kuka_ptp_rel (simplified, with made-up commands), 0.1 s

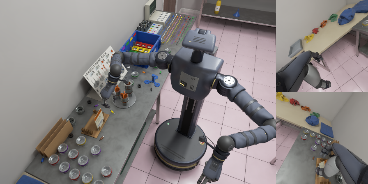R joints 71 70 -48 114 70 -85 46, 522 -330 312, 0 9 -100, 100 -10 0, 40, tips 15 19 125, 23 74 125, 7 74 125, -10 40 66, -21 39 60. L joints 82 66 -73 104 67 -70 47, 581 328 248, 0 -10 -100, -99 -10 1, 75, tips 15 -2 125, 24 -92 125, 7 -92 125, -10 -40 66, -21 -39 60. Torso joints 724. Base. Camera 1060 316 1305, -53 -42 -74, -59 81 -4

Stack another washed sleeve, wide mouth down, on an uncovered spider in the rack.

R: PTP_REL {A1 -0.05, A2 -0.13, A3 -0.07, A4 -0.30, A5 -0.06, A6 0.09, A7 -0.17}
R: GRIP(39.3)
L: PTP_REL {A1 0.00, A2 -0.25, A3 -0.05, A4 -0.28, A5 -0.05, A6 -0.02, A7 -0.05}
L: GRIP(75.4)
